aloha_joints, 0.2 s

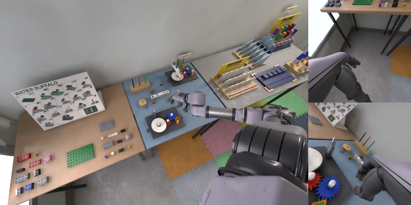R joints -38 52 109 13 -31 45, 344 -483 86, 6 -1 -100, 99 -13 6, 25, tips 15 26 124, 22 65 127, 5 68 126, -11 40 62, -27 38 57. L joints -62 26 133 20 -56 35, 77 287 52, -41 -35 -84, -86 -17 49, 96, tips 15 12 123, 26 -105 124, 5 -106 125, -16 -106 122, -40 -102 103. Torso joints 540. Base. Head -53 60. Camera 200 -53 856, 30 -40 -87, -80 -60 0
[-1.084, 0.454, 2.320, 0.350, -0.969, 0.604, 1.00, 0.015, 0.012, 0.123, 0.026, -0.105, 0.124, 0.005, -0.106, 0.125, -0.016, -0.106, 0.122, -0.040, -0.102, 0.103, -0.660, 0.900, 1.910, 0.219, -0.546, 0.792, 0.26, 0.015, 0.026, 0.124, 0.022, 0.065, 0.127, 0.005, 0.068, 0.126, -0.011, 0.040, 0.062, -0.027, 0.038, 0.057, 0.540, 0.000, 0.000, 0.000, -0.922, 1.048]

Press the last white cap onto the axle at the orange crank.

[-1.084, 0.453, 2.320, 0.349, -0.971, 0.603, 1.00, 0.015, 0.012, 0.123, 0.026, -0.105, 0.124, 0.005, -0.106, 0.125, -0.016, -0.106, 0.122, -0.040, -0.102, 0.103, -0.584, 0.962, 1.761, 0.418, -0.461, 0.648, 0.32, 0.015, 0.023, 0.124, 0.022, 0.069, 0.126, 0.005, 0.070, 0.126, -0.011, 0.040, 0.066, -0.027, 0.038, 0.059, 0.540, 0.000, 0.000, 0.000, -0.922, 1.048]
